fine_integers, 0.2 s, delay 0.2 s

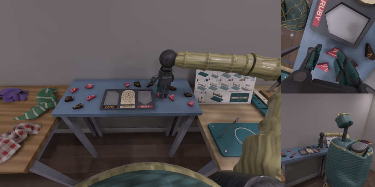R 601 -298 65, 1 1 -100, 99 -14 1, 48. Head -16 44. Camera 129 -24 566, 69 -20 -69, -28 -96 0
60146,-29755,6512,-23737,-20558,-182,4817,-2806,7627

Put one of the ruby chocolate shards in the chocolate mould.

55888,-38086,6523,-15602,-27297,-37,4818,-2801,7628
